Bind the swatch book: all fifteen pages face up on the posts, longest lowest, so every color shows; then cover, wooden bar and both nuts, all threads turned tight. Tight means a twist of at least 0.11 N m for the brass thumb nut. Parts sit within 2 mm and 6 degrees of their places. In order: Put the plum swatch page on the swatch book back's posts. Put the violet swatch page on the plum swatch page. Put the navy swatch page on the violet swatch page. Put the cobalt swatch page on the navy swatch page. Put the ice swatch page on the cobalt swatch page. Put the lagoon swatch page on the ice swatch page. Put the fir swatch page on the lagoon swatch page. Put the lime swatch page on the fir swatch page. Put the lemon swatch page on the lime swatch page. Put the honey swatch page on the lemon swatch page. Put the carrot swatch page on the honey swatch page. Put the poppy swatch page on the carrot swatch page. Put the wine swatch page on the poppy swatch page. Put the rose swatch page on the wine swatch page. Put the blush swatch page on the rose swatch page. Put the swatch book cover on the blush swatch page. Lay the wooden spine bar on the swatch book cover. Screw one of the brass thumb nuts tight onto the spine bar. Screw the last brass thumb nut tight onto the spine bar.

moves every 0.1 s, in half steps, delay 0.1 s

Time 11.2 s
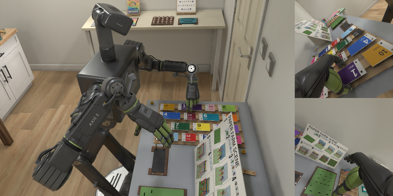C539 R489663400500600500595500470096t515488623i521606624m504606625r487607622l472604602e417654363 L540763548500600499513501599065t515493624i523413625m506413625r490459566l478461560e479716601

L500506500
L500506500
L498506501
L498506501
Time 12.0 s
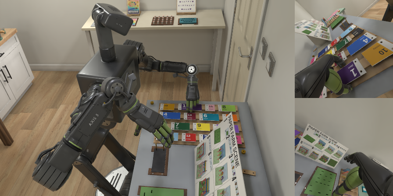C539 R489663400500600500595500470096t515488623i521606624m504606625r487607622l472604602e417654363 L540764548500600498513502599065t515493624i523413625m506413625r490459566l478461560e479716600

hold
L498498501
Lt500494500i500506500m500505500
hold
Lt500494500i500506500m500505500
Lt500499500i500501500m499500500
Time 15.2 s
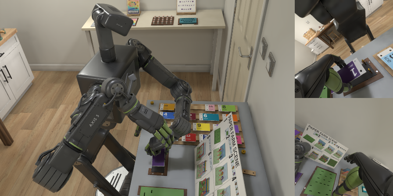C539 R489663399500600500595500470096t515488623i521606624m504606625r487607622l472604602e417654363 L490748452499600501600501491055t516488625i524419625m507418625r490459560l479460555e524707517

L498498501498502501500
hold
hold
hold
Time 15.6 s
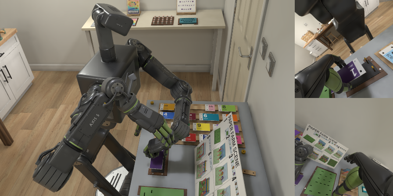C539 R489663399500600500595500470096t515488623i521606624m504606625r487607622l472604602e417654363 L489749449498600500599502486055t515488625i524419625m506418625r490459560l479460555e524706514

hold
hold
L499498502
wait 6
L504504526498498499500e520490525
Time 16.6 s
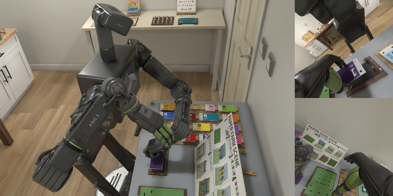C539 R489663399500600500595500470096t515488623i521606624m504606625r487607622l472604602e417654363 L489749448498600500599502486055t515488625i524419625m506418625r490459560l479460555e524706514

L506508548496496499500e530492551
L508510548496496499500e522500550
L504508534496498501500
L501506518
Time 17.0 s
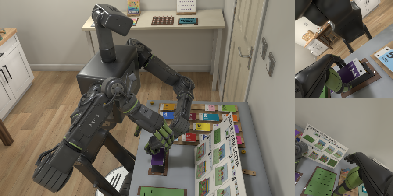C539 R489663399500600500595500470096t515488623i521606624m504606625r487607622l472604602e417654363 L490751455499600498599501488055t515488625i524419625m506418625r490459560l479460555e528705522

L499506504
L498504501
L499502502
L501500504
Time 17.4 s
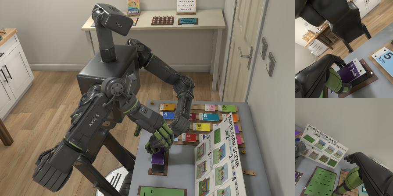C539 R489663399500600500595500470096t515488623i521606624m504606625r487607622l472604602e417654363 L490752457498600497599501488055t515488625i524419625m506418625r490459560l479460555e529706525

L501500502
hold
L496500501
hold
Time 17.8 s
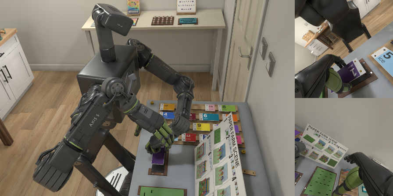C539 R489663399500600500595500470096t515488623i521606624m504606625r487607622l472604602e417654363 L490753457498600497599501488055t515488625i524419625m506418625r490459560l479460555e528706525

L499500502
L501502504i499503500m501502499
hold
L499500502
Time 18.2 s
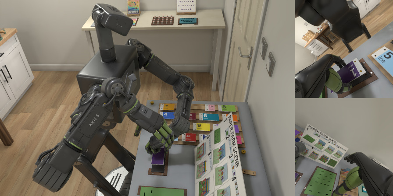C539 R489663399500600500595500470096t515488623i521606624m504606625r487607622l472604602e417654363 L490753457498600497599501488055t515488625i524418625m506418625r490459560l479460555e528706525

hold
hold
hold
L499504502
L499512502
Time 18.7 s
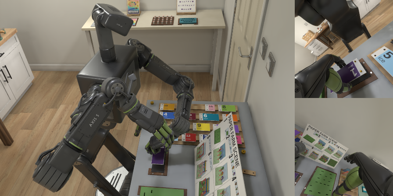C539 R489663399500600500595500470096t515488623i521606624m504606625r487607622l472604602e417654363 L490754457498600497599501488055t515488625i523418625m507418625r490459560l479460555e528706525

L499520502
L499526502
L499530502
L499530502
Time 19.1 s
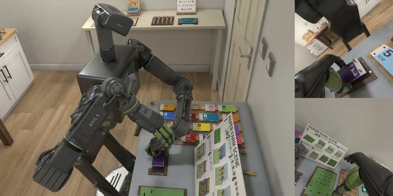C539 R489663399500600500595500470096t515488623i521606624m504606625r487607622l472604602e417654363 L490758457498600497599501488055t515488625i523418625m507418625r490459560l479460555e527708525

L499522502
L501514502
L501506502
hold
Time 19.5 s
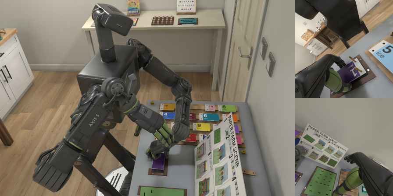C539 R489663399500600500595500470096t515488623i521606624m504606625r487607622l472604602e417654363 L490763457498600497599501488055t515488625i523418625m507418625r490459560l479460555e526710525

hold
L499498502
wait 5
L499500502t501497500i500502500m500501500
Lt499500500i500501500m500501500
Lt500502500i500498500m500498500
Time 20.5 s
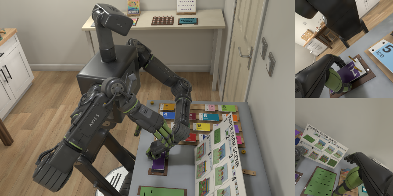C539 R489663399500600500595500470096t515488623i521606624m504606625r487607622l472604602e417654363 L490764457498600497599501488055t515488625i523418625m507418625r490459560l479460555e525710525

L499496502t500504500i500495500m500495500
L499494502
L499492502t500503500m500498500r500500501l500500501
L499488502r500500502l500500502
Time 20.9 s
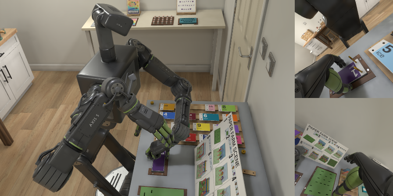C539 R489663399500600500595500470096t515488623i521606624m504606625r487607622l472604602e417654363 L490764457498600497599501488062t515491625i523414625m507414625r490459560l479460555e525710525

L499478502r500500503l500500503
L499462502l500500502
L501446502r500500502l500500502
L509436508500494500500r500500502
